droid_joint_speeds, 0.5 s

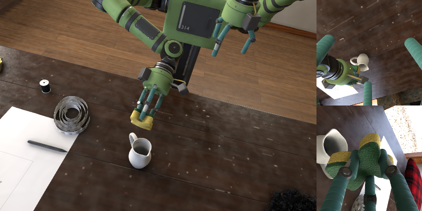R joints 109 25 -113 104 -141 76 8, 646 -105 196, 88 -15 -46, 46 0 89, 31. L joints 143 15 -118 72 141 -99 48, 454 77 364, 0 0 -100, 0 100 0, 102. Torso joints 619. Camera 1067 -61 730, -67 -1 -74, -19 97 16

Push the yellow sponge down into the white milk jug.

[-0.13, -0.20, -0.01, -0.26, -0.20, 0.11, 0.21, 0.81, 0.00, 0.00, 0.00, 0.00, 0.00, 0.00, 0.00, 0.00, 0.000]
